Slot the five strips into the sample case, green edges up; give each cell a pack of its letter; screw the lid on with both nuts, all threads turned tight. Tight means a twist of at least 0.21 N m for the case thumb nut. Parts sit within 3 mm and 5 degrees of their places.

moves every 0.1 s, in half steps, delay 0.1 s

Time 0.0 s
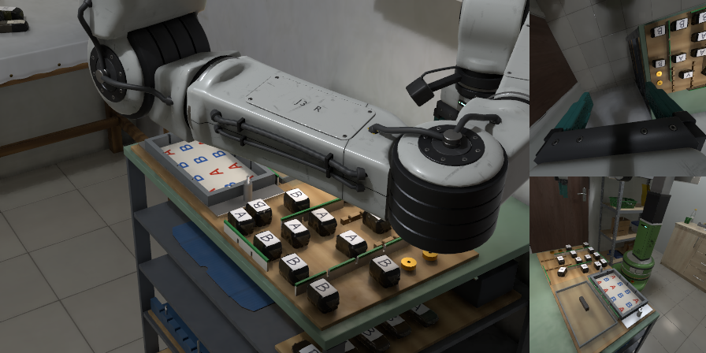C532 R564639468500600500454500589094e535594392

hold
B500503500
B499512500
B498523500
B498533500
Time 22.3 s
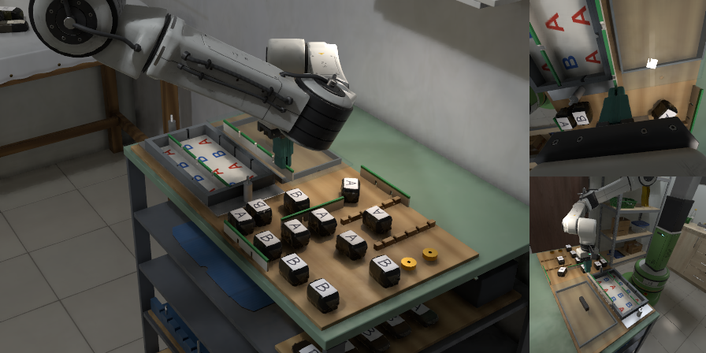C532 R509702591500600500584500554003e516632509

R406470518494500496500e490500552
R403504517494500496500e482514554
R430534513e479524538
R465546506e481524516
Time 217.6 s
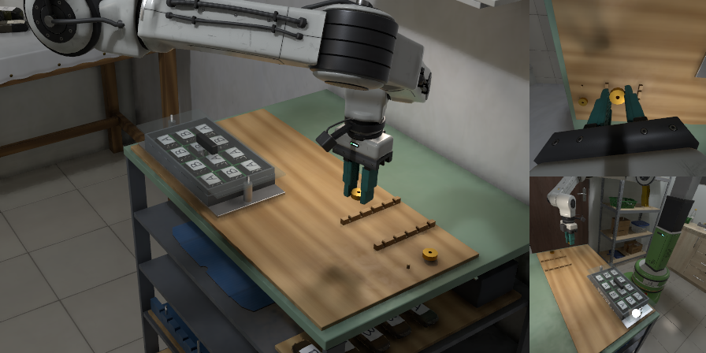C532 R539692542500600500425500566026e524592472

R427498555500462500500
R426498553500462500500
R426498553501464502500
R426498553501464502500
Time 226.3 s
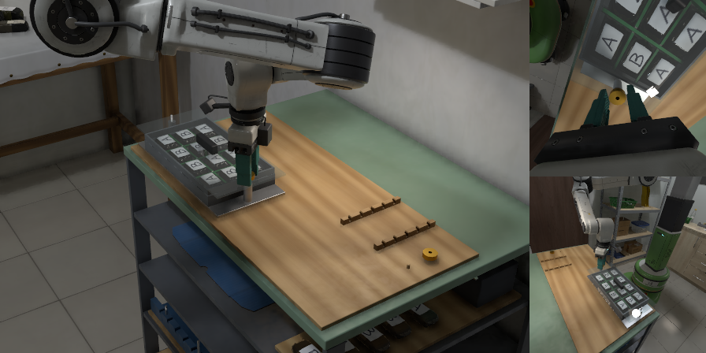C532 R491705578500600500521500598033e524610512

R500498500500392500500
R500500500498414501500e501484511
R500500500498442501500
R500500500500470500500
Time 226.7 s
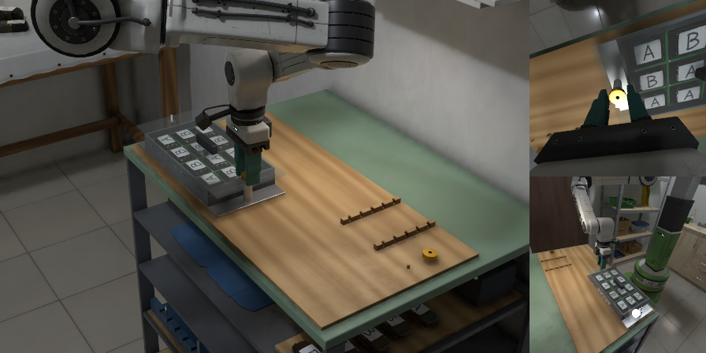C532 R491705578500600500449500586033e525604516

hold
hold
R500498500500500500488
hold
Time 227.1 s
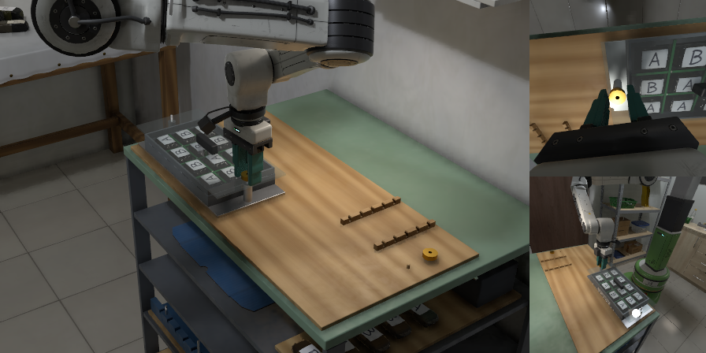C532 R491705578500600500438500578033e525604516

hold
hold
hold
hold
R500500500500546500495
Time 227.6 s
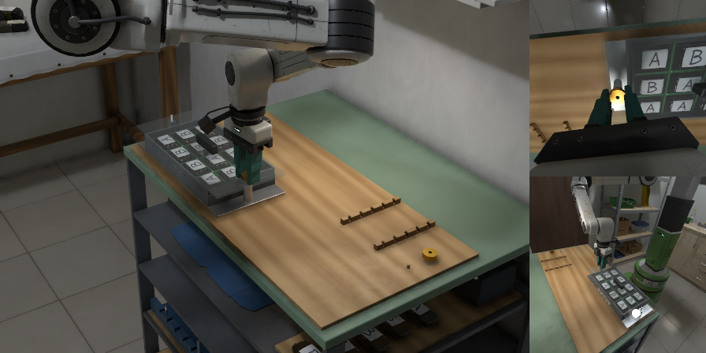C532 R491705578500600500438500578025e525604516

R500500500500592500500
R500500500501612502500
R498500501500614500500
R498500501500614500500e495536478
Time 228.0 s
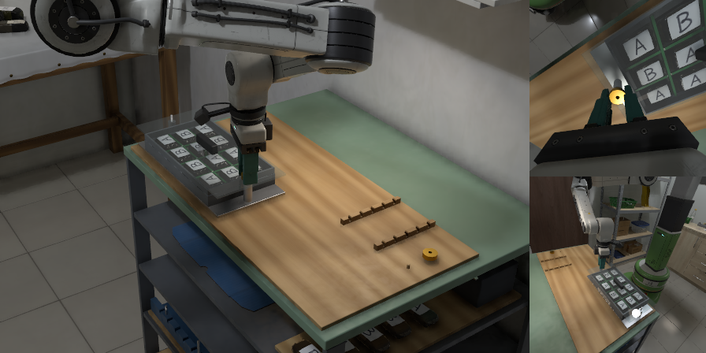C532 R491705578500600500485500599025e525607514

R498500501500614500500
R498500501500614500500
R498500501502614499500
R498500501502614499500
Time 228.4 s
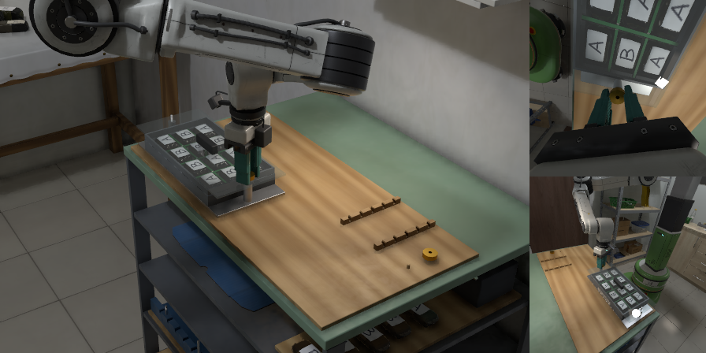C532 R491705578500600499563500578025e524614510

R498500501502614499500e487546475
R500500500502612499500
R498500501500612500500
R498500501500614500500
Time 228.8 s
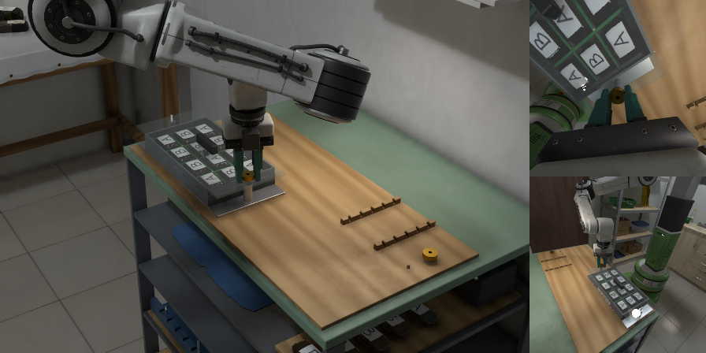C532 R491705578500600500600500506025e521623505

R498500501502614499500
R500500500502614499500
R500500500500614500500e474552479
R500500500500614500500
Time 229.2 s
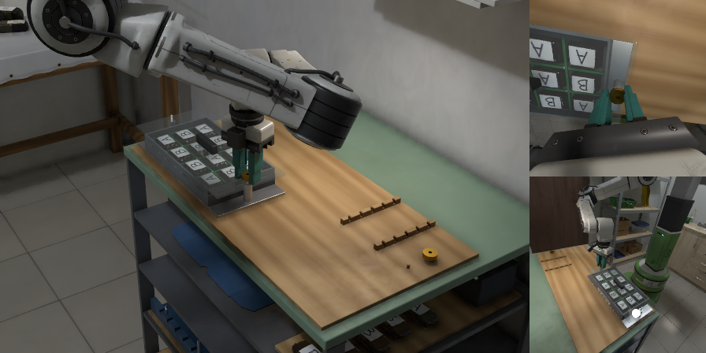C532 R491705578500600500572500431025e518631501

R500500500500614500500
R500500500500612500500
R500500500500612500500
R500500500500614500500e456556488
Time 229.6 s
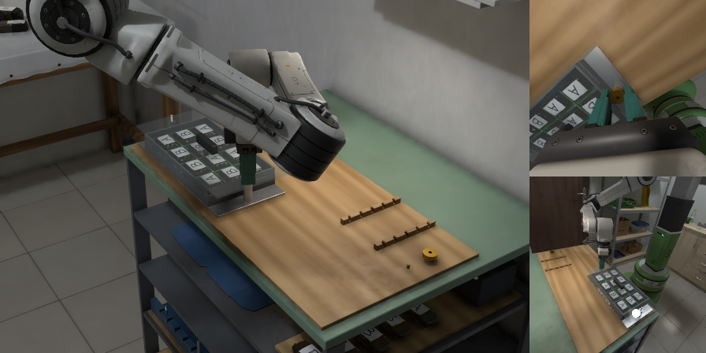C532 R491705578500600500498500400025e511642498

R500500500500610500500
R500500500500586500500
R500500500500558500500
R500500500500530500500
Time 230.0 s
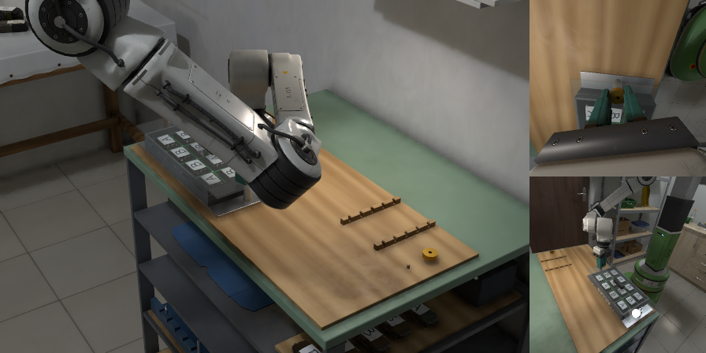C532 R491705578500600500431500428025e503652496

R500500500500510500510
R500500500500500500508
hold
hold
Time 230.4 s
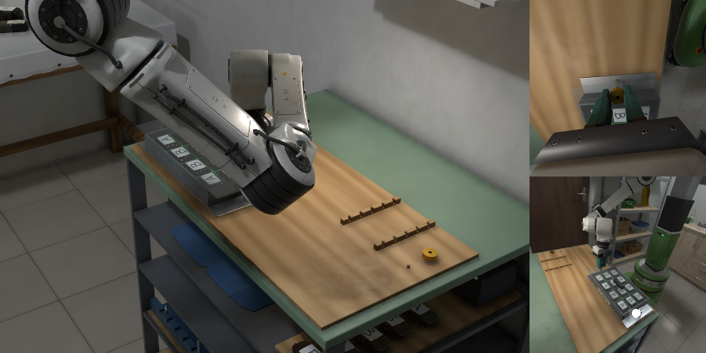C532 R491705578500600500422500438025e501654496

hold
hold
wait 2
R500500500500454500500
R500500500500408500500
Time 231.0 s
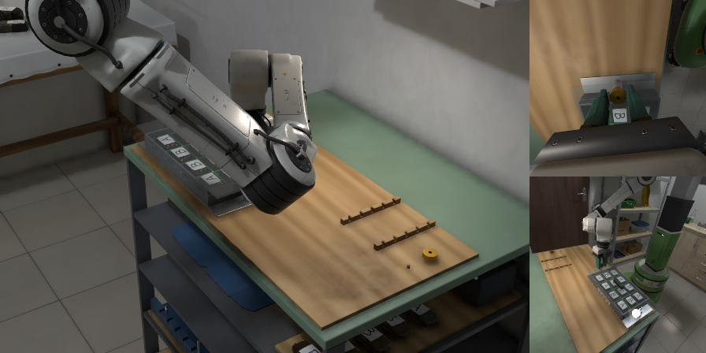C532 R491705578500600500422500437033e502654496

R500500500500388500500
R499498498500388500500
R499498498500388500500
R500498500500386500500e532454511
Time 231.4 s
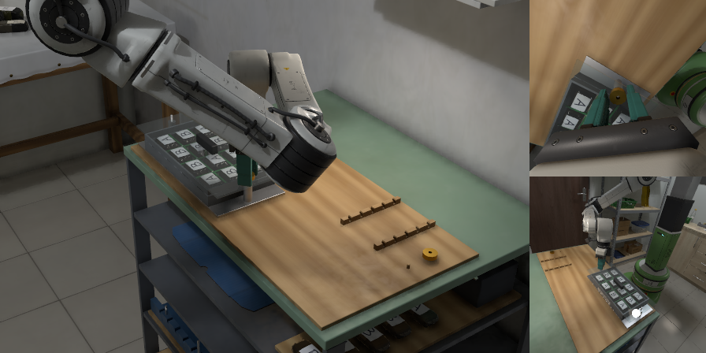C532 R491706578500600500484500401033e510643498

R500500500501386502500
R500500500501386502500
R500498500500386500500
R500498500500386500500
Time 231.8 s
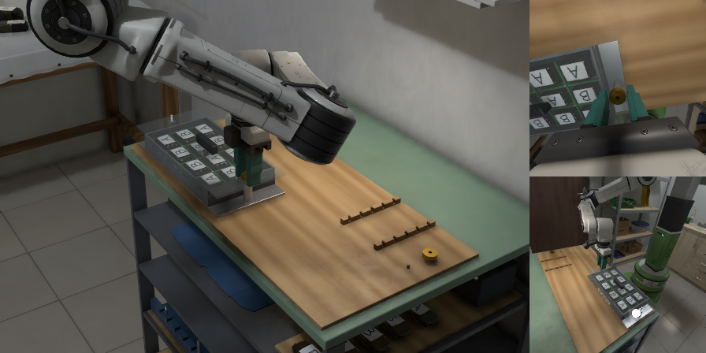C532 R491706578500600500562500421033e517633501

R500500500500388500500
R500500500500388500500e515460517
R500498500500386500500
R500498500501386502500
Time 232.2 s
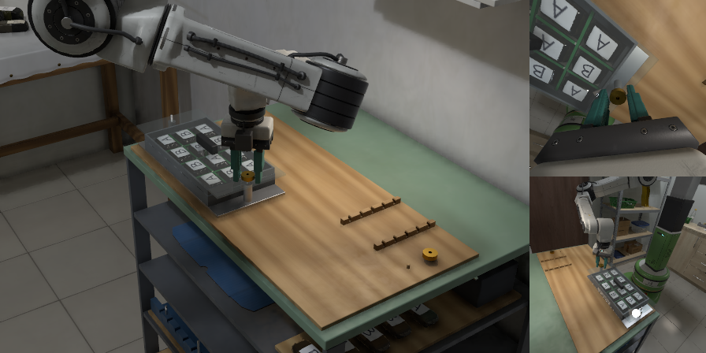C532 R491706578501600500600499492033e521623505

R500500500501386502500
R500500500500386500500e509466518
R500498500500386500500
R499498498500388500500
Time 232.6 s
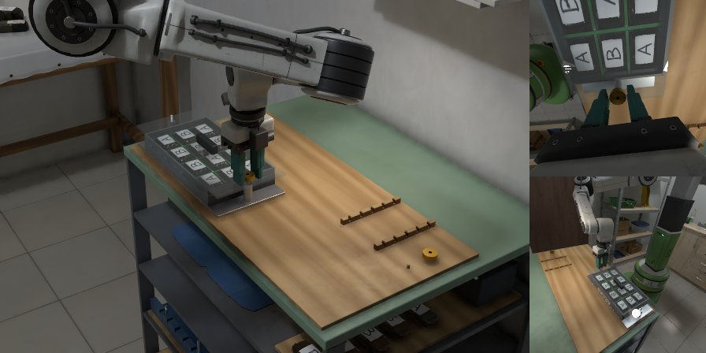C532 R491706578500600500573500568033e523615509

R499500498500388500500
R500500500500386500500
R500500500500386500500e503472519
R500498500500390500500
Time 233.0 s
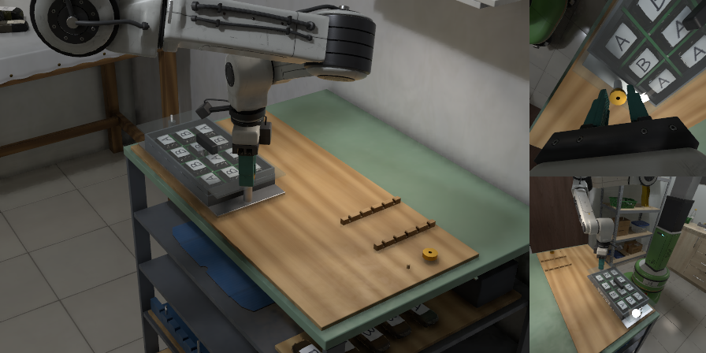C532 R491706578500600500500500600033e525608513

R500498500500414500500
R500500500500442500500
R500500500500470500500
hold
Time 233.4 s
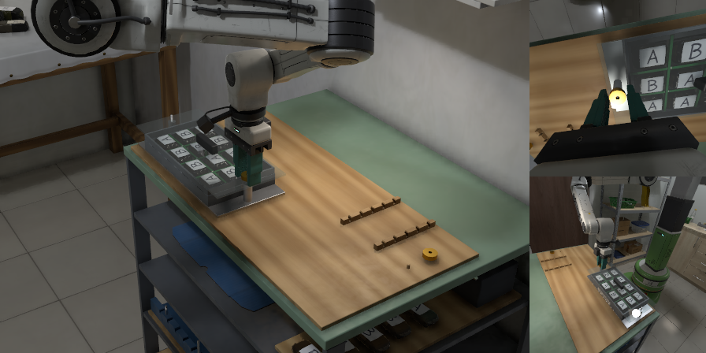C532 R491706578500600501441500581033e525603516

hold
R499498498498500501488
hold
R500500500
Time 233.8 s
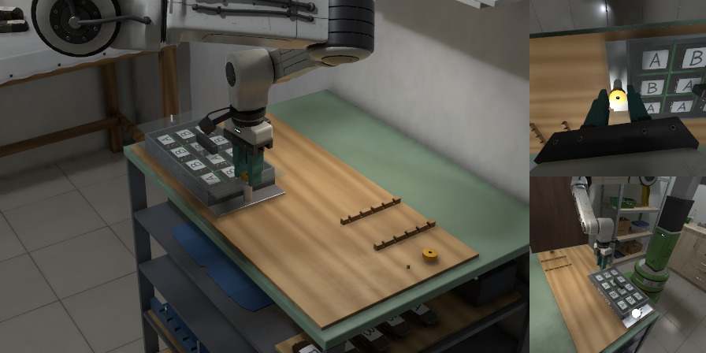C532 R491705578500600500437500578033e525603517

hold
hold
hold
hold
hold
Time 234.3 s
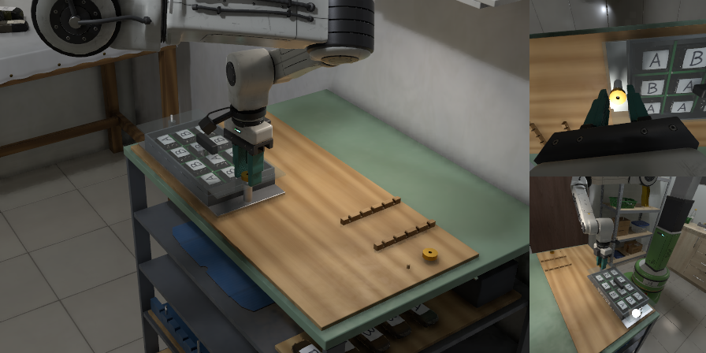C532 R491706578500600500437500578033e525603517

hold
hold
R500498500500500500495
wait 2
R500498500500546500500e499516489
R500498500500592500500
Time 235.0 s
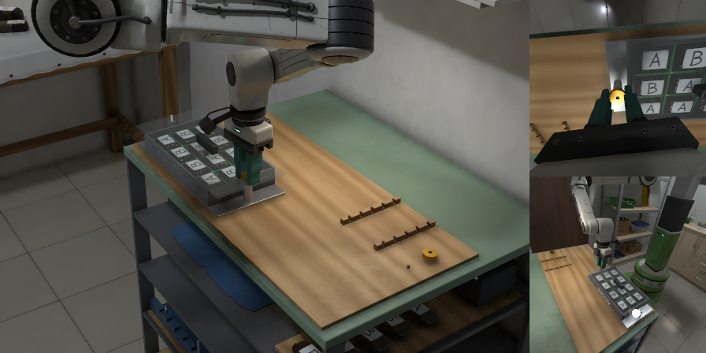C532 R491706578500600500440500580025e525603517

R500498500502612499500
R500498500500614500500
R500498500500614500500e495536480
R500498500500614500500
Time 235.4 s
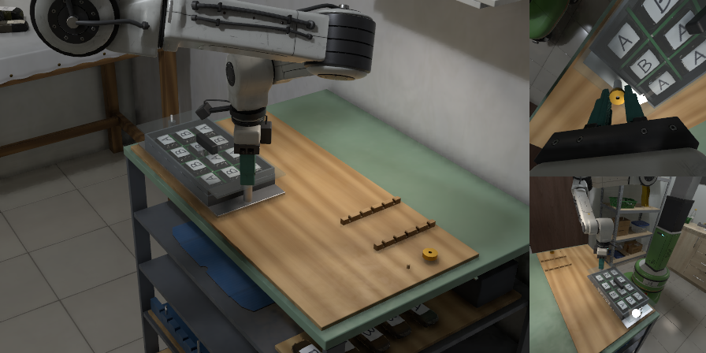C532 R491706578500600500516500599025e525608513

R500498500500614500500
R500498500500614500500
R500498500500614500500
R500498500500614500500e489540479
